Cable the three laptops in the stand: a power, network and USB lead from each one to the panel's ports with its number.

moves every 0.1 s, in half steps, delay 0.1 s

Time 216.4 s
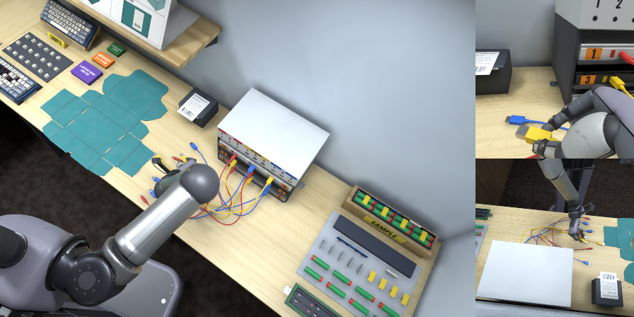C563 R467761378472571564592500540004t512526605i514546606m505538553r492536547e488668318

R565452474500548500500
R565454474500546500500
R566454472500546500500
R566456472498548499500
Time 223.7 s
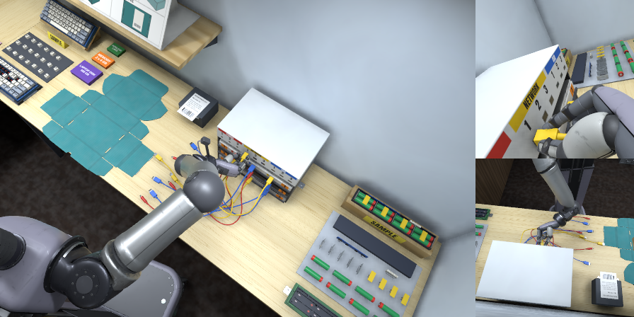C563 R518735370559534573575509435001t508529604i513549607m505538553r492536547e491664312

Rt504495501i499505499m500497507r500500506
Rt504494501i499508499m500499507r500500506
Rt504493501i499507499r500499507
R496498498i499506498m500501503r500499506
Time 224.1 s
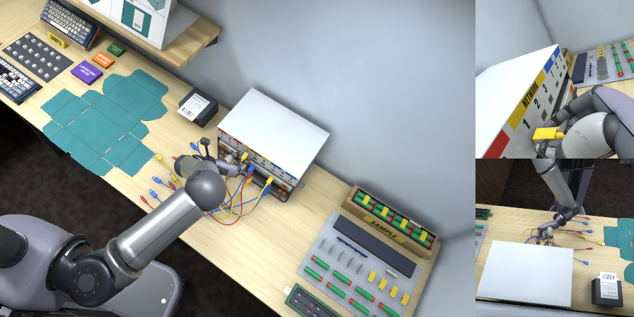C563 R518736370559534573575509435006t511526604i513553606m505536559r492535552e491663312

Rt500498500i500502500r499499505
Rt499500500i500499500
R498494499
R496486495t500501500r500500501
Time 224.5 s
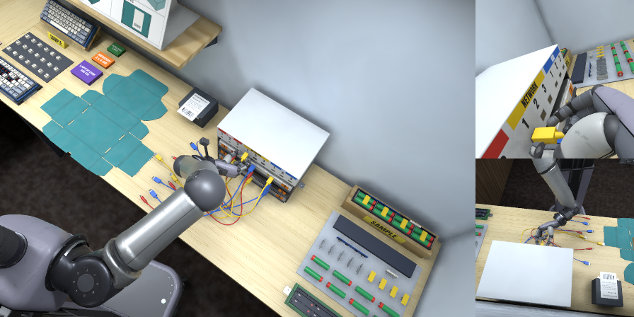C563 R517736370559534573575509435013t513522605i513557605m506537562r491533557e491663312

R493476492
R491468488r501500500
R486462481r500500498
R481458476
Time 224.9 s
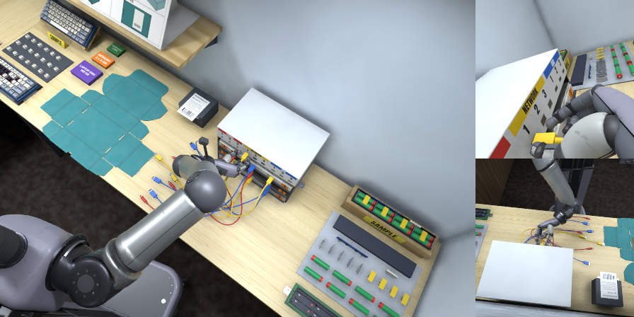C563 R517733369559534573575509435011t513523605i513556605m506537562r491533558e492661310

R480458475r500500498
R482462479
R487472486
hold
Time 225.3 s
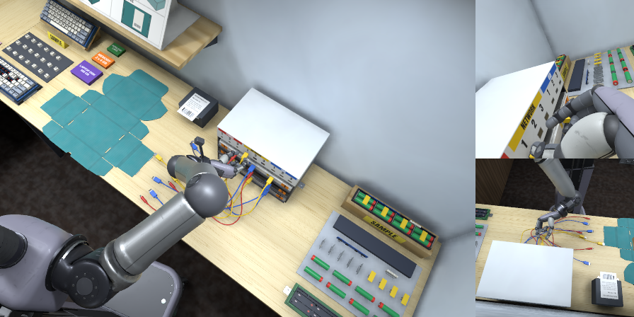C563 R514726365559534573575509435011t513523605i513556605m506537562r491534556e493656306

hold
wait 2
Rt500499500i500502501
Rt499492501i499510502
Rt499481501i499522501
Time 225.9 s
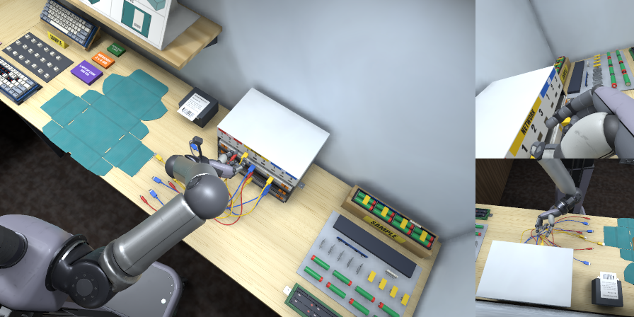C563 R514724364559534573575509435011t513523605i513556605m506537562r492534556e493655305

Rt500472500i500528499
Rt501474498i501524497
hold
hold
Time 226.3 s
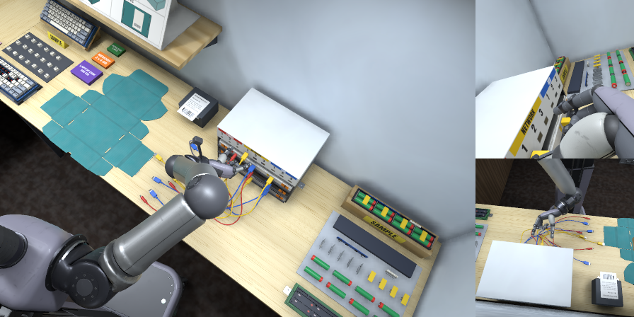C563 R514724364559534573575509435050t512497605i512584605m506537562r492534556e493655305

Rt500497499
hold
R489506499497496501500t500507501i500492501
R475518495494488503500t500511498i500489497
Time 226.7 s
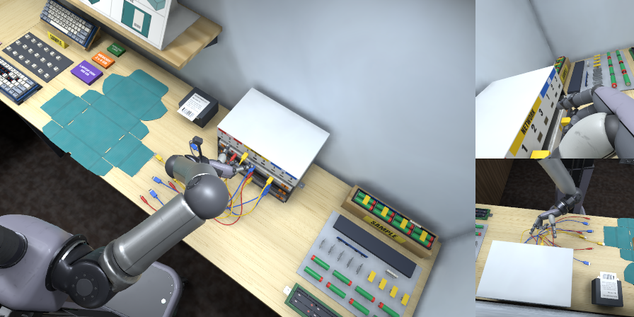C563 R514724364559534573575509435060t513490603i513589604m506537562r492534556e493655305

R455534494488478505500t500514492i500489495
R437546490484468507500t500512488i500488487
R423554490484462509500t500510488i500489489
R415556488482458508500t500511492i500490492
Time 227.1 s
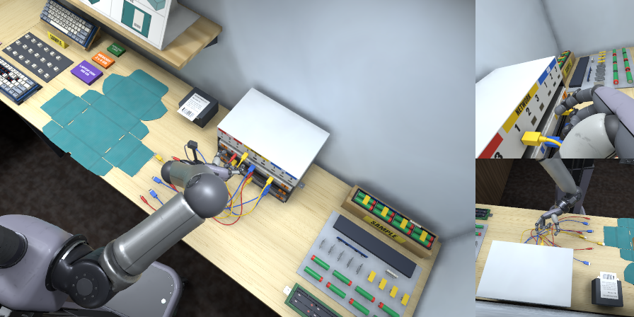C563 R508729364550540577581508443038t513505598i513574599m506537562r492534556e492656306

R414556487480456507500t501511496i501490497
R410556485479456505500t501509499i501490500
R410552485479456505500t501503500i501495500
R409552482479458505500i501495500
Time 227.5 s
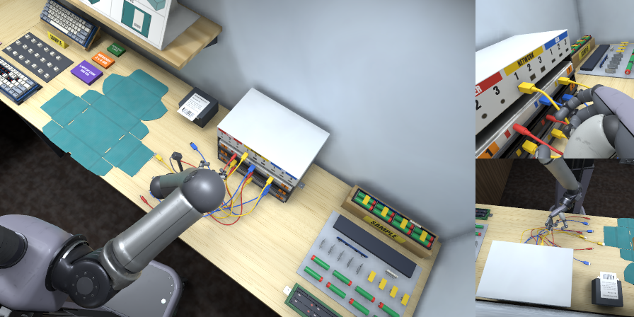C563 R493739362529550582593506463019t514517590i514561591m506537562r492533556e491658310

R409548482480458503500t500499500i500498500
R409548479478458502500t500501500
R409546479478456499500t500504500
R409546479479456497500
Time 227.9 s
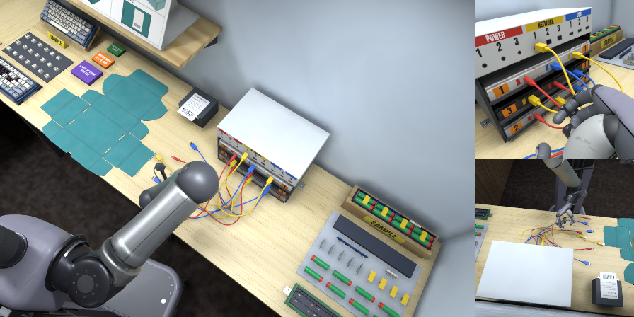C563 R479747359511559580598505483017t514517591i514557592m506537562r492534556e487661316

R410544478479456497500t500505498i501494498m500500499r500500499
R411542479480456496500t500502500i500499500m500500501
R415542476480456496500t500504498i501495498m500500499
R416542474481456494500t500500501i499503501m500500501
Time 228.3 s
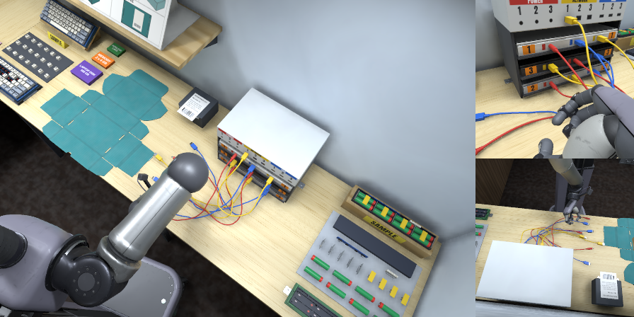C563 R462756355490570571599503511010t514523590i515554591m506537562r492534555e481665323

R420542474482456492500
R424542472482458492500
R427542471481458489500i500501500
R432542470481456489500r500500501
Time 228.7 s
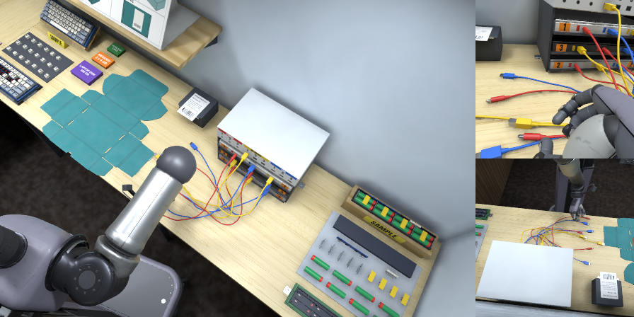C563 R448764350476577559594502535011t514523591i514556592m506537562r492533555e473670330

R437542470483456489500
R442540468483458489500
R453536469486462488500
R462530474490470490500
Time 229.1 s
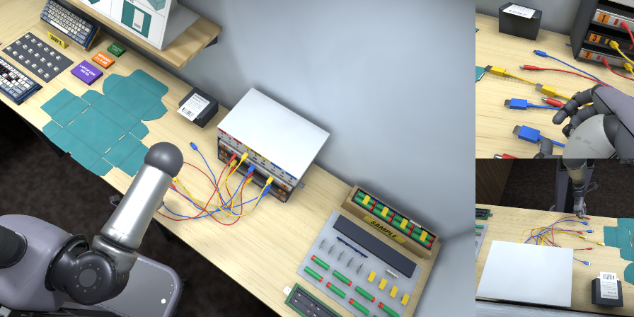C563 R437771345469585543582501557011t514523591i514556591m506537563r492533556e465674334

R476522482493478492500
R485512490
hold
hold
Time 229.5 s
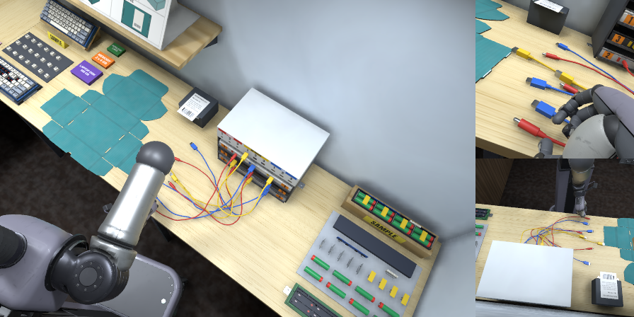C563 R432776341468588535573500569011t514523591i514556591m506537563r492533556e459678337

hold
hold
hold
R500500500
R501500498
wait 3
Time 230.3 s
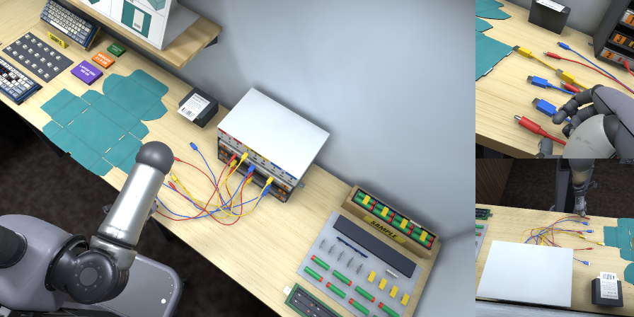C563 R432776341468588534572500569011t514523591i514556591m506537563r492533556e459678337

R492508514
R487518527500498500500
R485522531
R489522524
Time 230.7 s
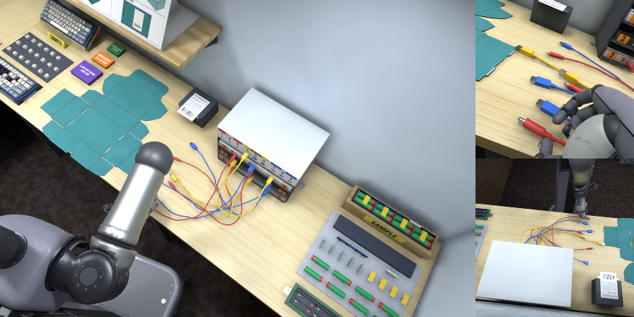C563 R431778343468588534572500569011t514523591i514556591m506537563r492533556e459678337

R493520512
R494520506
R496520503
R497520501
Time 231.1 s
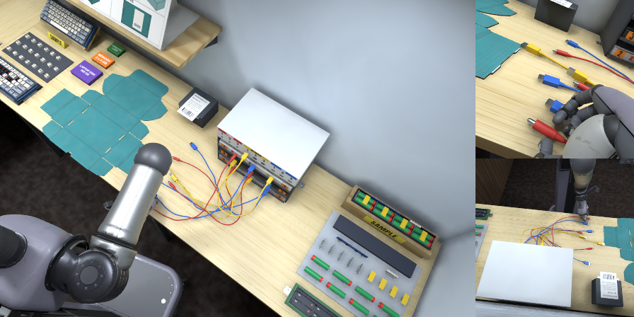C563 R430781346467588534572500570011t514523591i514556591m506537563r492533556e458681337

R500514500
hold
hold
hold
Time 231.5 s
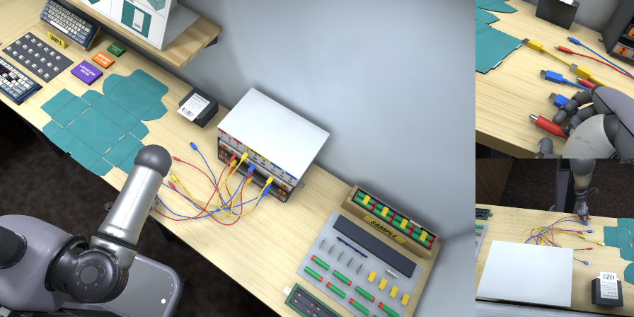C563 R430783346467588534572500570011t515523590i515556591m506537563r492533556e457683337

Rt499499500
Rt499505500i500496500
R500502500
Rt499504501i500496501
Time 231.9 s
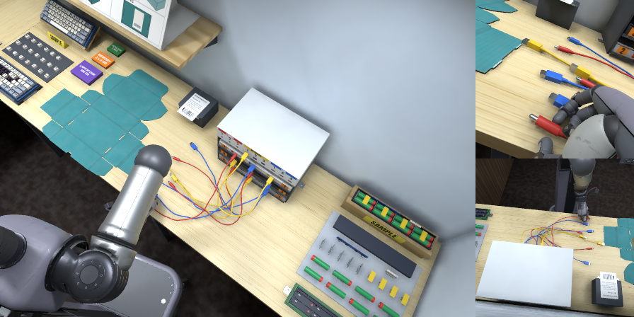C563 R430783346467588534572500570009t515524590i515555591m506537563r492533556e457683337

Rt500503500i501496500
Ri501495500
Rt499498500
Rt499496500i500495500
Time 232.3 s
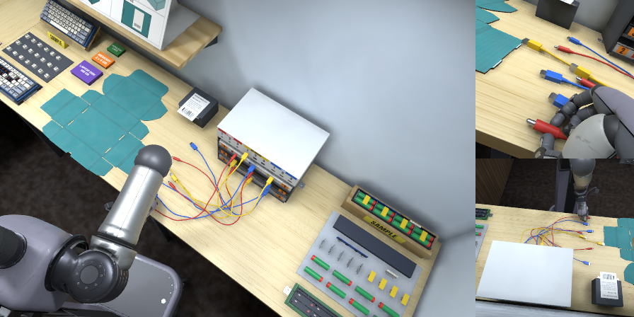C563 R430783346467588534572500570003t515527590i516550591m506537563r492533556e457683337

Rt500500499i500498499r500500499
Rt500506498i501494497m500500498r500500498
Rt501512495i502491494m500500497r500500497
Rt501513495i502490494
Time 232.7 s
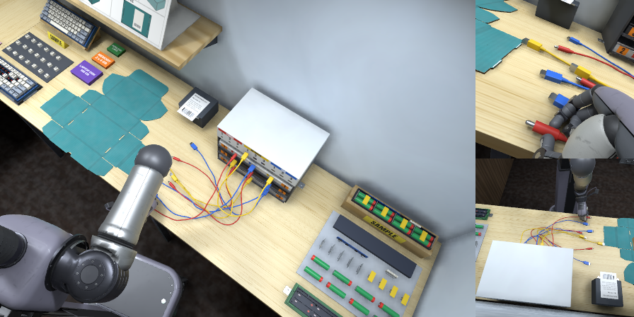C563 R430783346467588534572500570002t515527589i516547590m506537562r492534555e457683337

Rt500511496i501492496m500500497r500500498
R500496500t500506498i500495498m500500497r500500498
R499490502t500508497i501494497r500500498
R496478503t500506497i501495497m500500497r500500498
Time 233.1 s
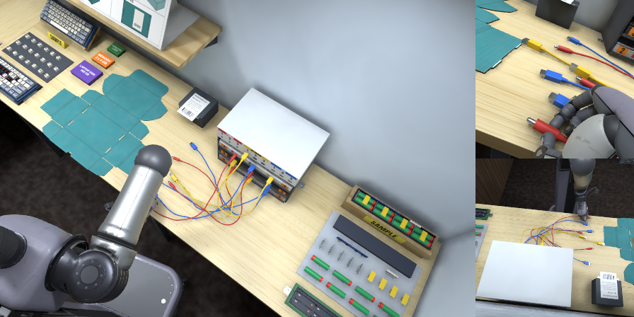C563 R430783346467588534572500570001t515528590i516546591m506537558r492534552e457683337

R493466505t500504498i501497498r500500498
R482452513500498500500m500500497r500500498
R467442527500494500500r500501498
R448434544500490500500t500506498i500495498m500500498r500501498
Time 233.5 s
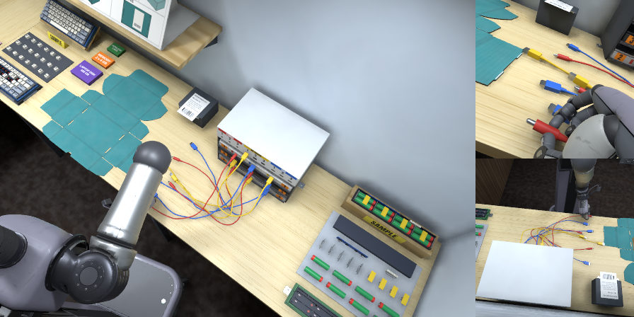C563 R429777347467588534572500570001t515528590i516547591m506537555r492534550e457679337

R432428561500484500500
R425426573500482500500
R428426586500480500500i501494498m500501499r500501499
R438430596500482500500t501506497i501494497
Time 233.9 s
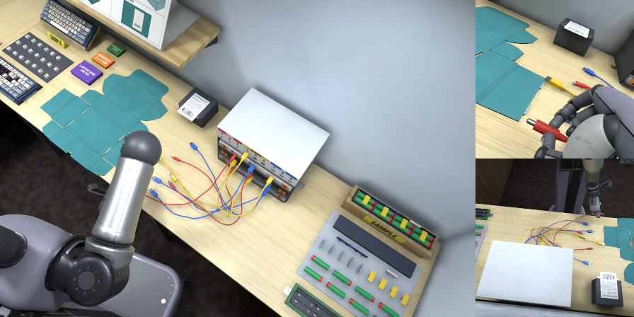C563 R420767356465588531566500575001t515528590i515547591m506537554r492535548e454666337

R452436608500486500500
R472446617500490500500t501507497i501493496r500501499
R490456625502492501500t501506497i501494497
R509470628t501505498
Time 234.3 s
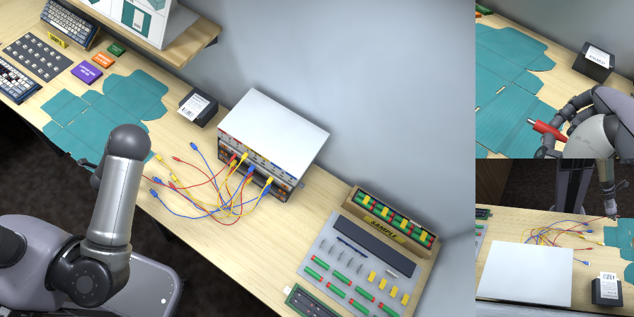C563 R411756375463589528559500581001t515528590i516547591m506538553r492536547e450655334

R530482628502500501500t501506497
R546496624500506500500t501508496i502493496
R562508616500514500500t501509496i502492496
R571520608500518500500t501510495i502491494
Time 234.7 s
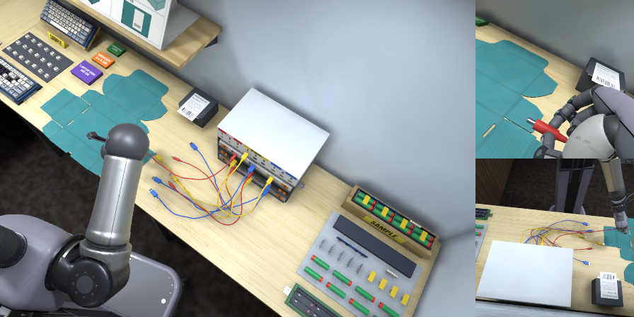C563 R415753394462588528559500581001t515528590i516547591m506538553r492536547e449655334

R577530600500520500500t501511494i501489493
R579540585500520500500t501513494i500489493
R576548569503518499500
R570558552503516499500
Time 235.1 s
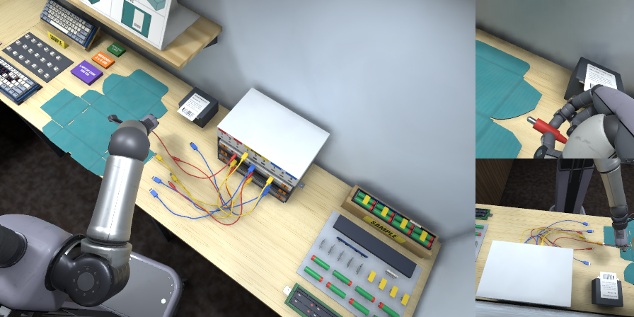C563 R429759413465588531568501573001t515529590i516546591m506538553r492536547e448663337

R564566537503512499500
R559570526500512500500
R554570518500510500500
R543562512500508500500t502510494i501490494
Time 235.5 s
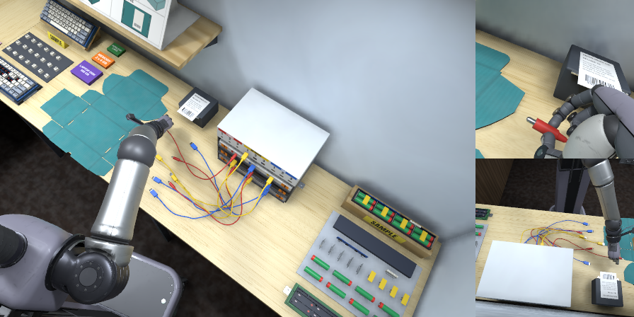C563 R440770420468588534573501568001t515529590i517546591m506538553r492536547e449676339

R528550507501506498500t501506497i500494497
R516536504501504498500t501505497i500495497
R506528501
R502526501
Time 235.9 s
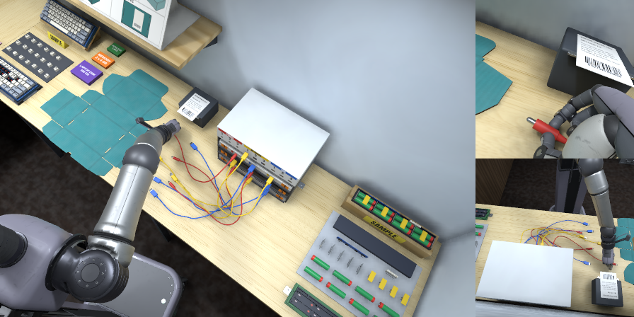C563 R445779421469588535576500565001t515528590i516546591m506538553r492536547e449686339

R500524500
R498518499
R499512497
hold
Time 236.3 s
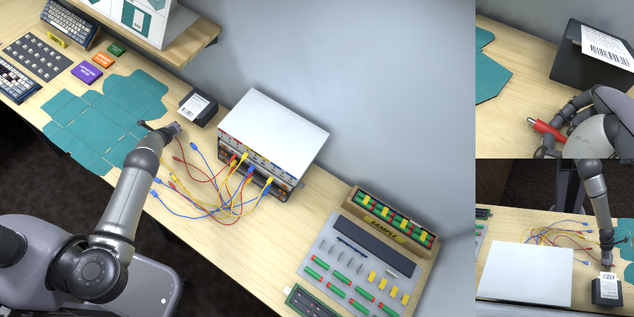C563 R445783422469588535576500565001t515528590i516546591m506538553r492536547e448691338

R498500499
hold
hold
Rt501504498i501496498
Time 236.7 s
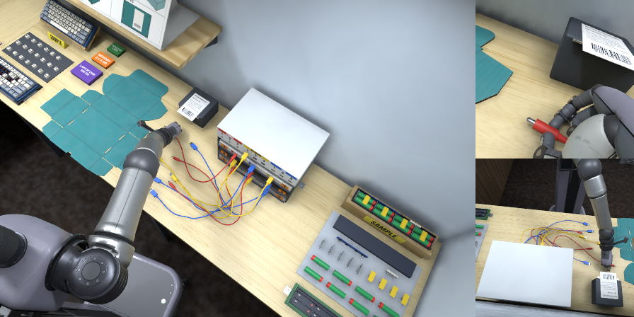C563 R445783422469588536576500565001t516528590i516546591m506538553r492536547e448692338

Rt500501500i500499500
Rt500499500i500501500
Rt500498500i500502500
Rt500497500i500503500
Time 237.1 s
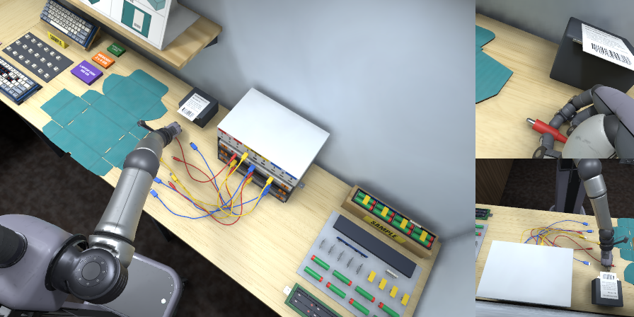C563 R445783422469588536576500565003t516527590i515548591m506538553r492536547e448692338

Rt500496500i500504499
Rt499494500i499508500m500499504r500499504
Rt499496500m500500505
Rm500500505r500500505
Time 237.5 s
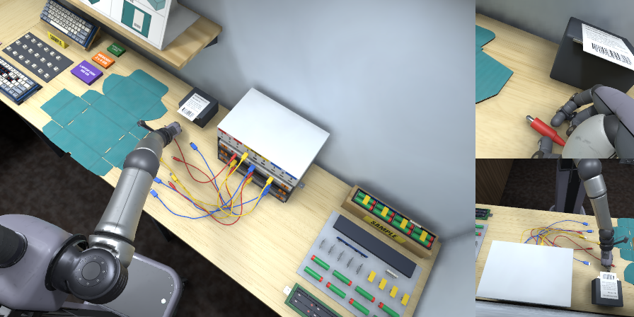C563 R445783422469588536576500565009t516523590i515552591m506538553r492536547e448692338

Rt499499500m500500505r500499505
Rm500500504
R499492497t499499501m500499504r500499503
R499484497t499502500i500498500r500499502
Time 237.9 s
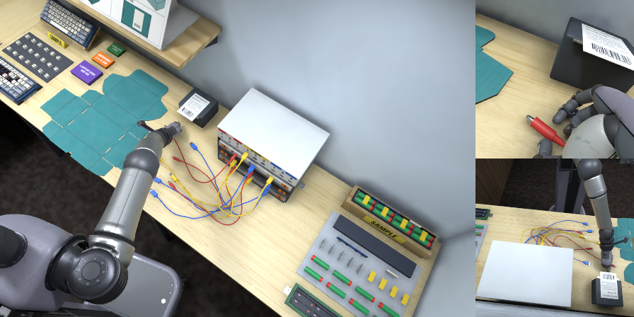C563 R445783422469588536576500565013t515521590i515556591m506537560r492534554e448692338

R497474496t500505499i500495499m500500499r500500499
R497464494t501509497i501492497m500500497r500500498
R494452485t500500501i499502500m500500501r500500501
R495446481t500497501i499504501m499500502
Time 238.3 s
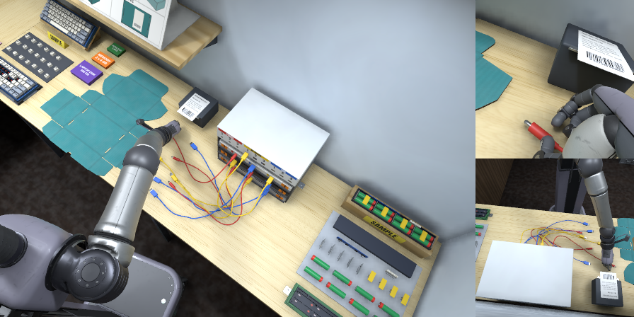C563 R445780421469588536576500565007t514525589i515552590m506537560r492534554e449688339

R495458481
R495476488
hold
hold
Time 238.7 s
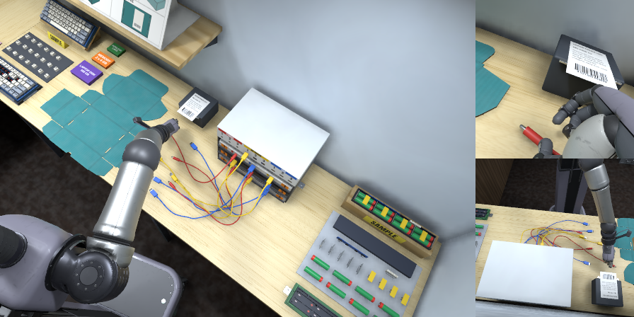C563 R444773419469588536576500565012t514522590i514556591m505537562r492534556e451679339

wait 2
Rt500498503i499504505
Rt500490511i498514512
Rt501478514i497525513
Rt501472510i500525508
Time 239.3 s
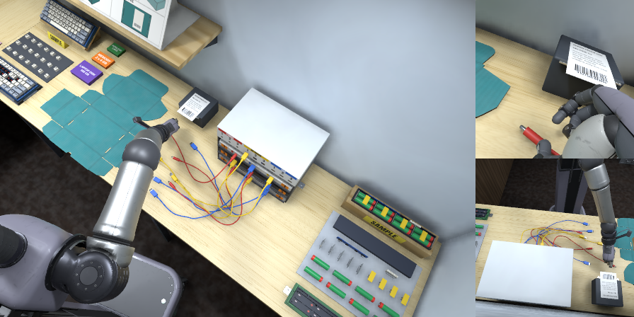C563 R444773419469588536576500565017t514520594i513561597m505537562r492534556e451679339

Rt500477503i501519501
Rt497487499
hold
Rt498497499
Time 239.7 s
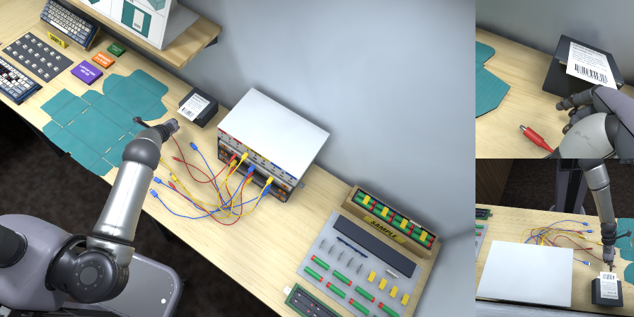C563 R444773419469588536576500565056t515493604i513587604m505537562r492534556e451679339

R500496496t500508501i500496501
R499482477502500501500t500516501i500489501
R499468452504500505500
R498456421508498507500t500512500i500487500
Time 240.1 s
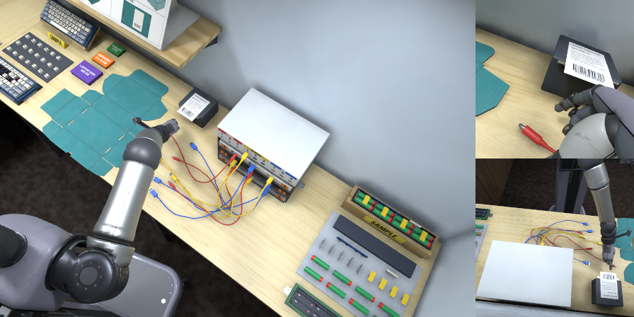C563 R444772417469588536576500565046t513500605i513581605m505537562r492534556e452678339

R497452398511498509500t500512500i500488500
R492456382511496509500t500514500i500487500
R491464372510496510500t500507500i500487500
R491476367510496510500i500493500
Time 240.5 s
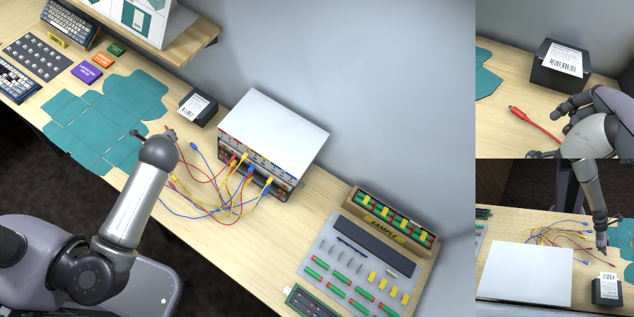C563 R444765403466585540575499566027t513513605i513568605m505537562r492534556e464668334

R492486365510498510500t500501500i500495500
R492496365510498510500t500502500i500497500
R492504365509498509500t500504500
R491514367509498509500i500497500
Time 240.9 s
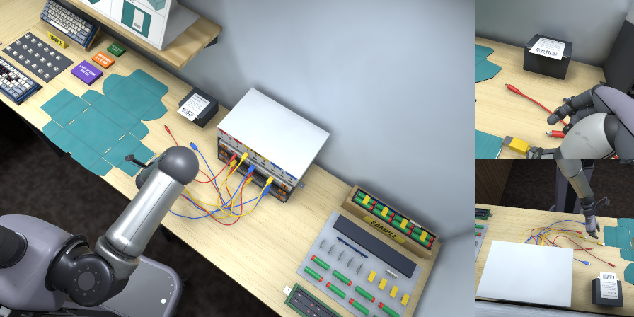C563 R443762381461581544574499567020t513516605i513561605m505537562r492534556e476665327

R493524368509498509500t501510498i501490498m501500498r500500498e553552470
R493534375510498510500t500504499i500496499m501500500r500500499
R494542382510498510500t499499500i499501500r500499500
R494544403509498509500t499496501i499505501m500500501r500500501
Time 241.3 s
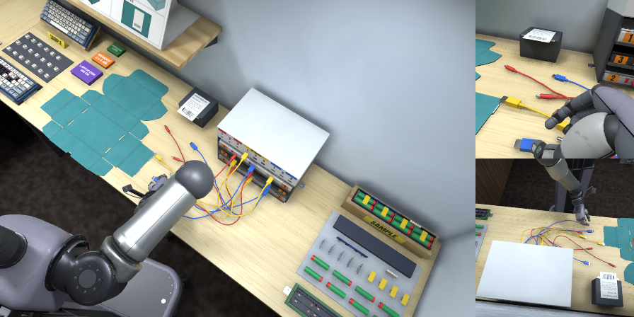C563 R442766357455575549574500568009t513524604i514554604m506537561r492534555e484672322

R495540426507498508500
R495528456
hold
hold
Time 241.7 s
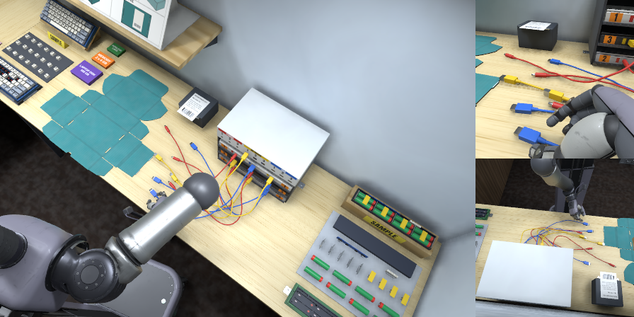C563 R442772346452571551573500568015t512520605i513558605m506537562r492534555e488684319

hold
hold
R498508517
R495516534501498498500
R493522537
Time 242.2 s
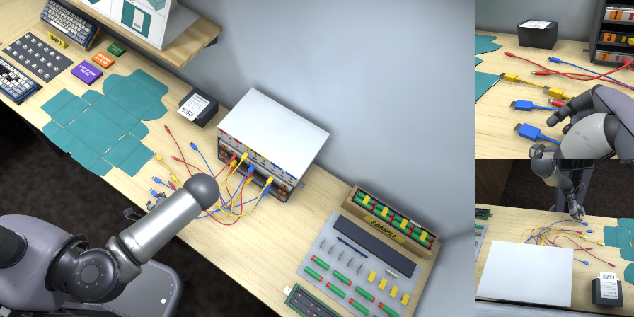C563 R441773345452571551573500569015t512520605i513558605m505537562r492534556e488685319

R494522531
R495520518
R497520510
R498520504
